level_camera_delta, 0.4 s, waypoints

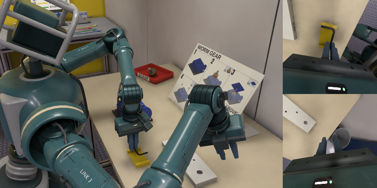R 223 482 572, 40 90 18, 90 -36 -24, 22. L -38 616 773, 0 100 1, -92 0 -39, 5. Base. Camera 666, -1 47 88, 100 2 0

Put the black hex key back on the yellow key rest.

R500500500 L500529499500500500495 B500500500
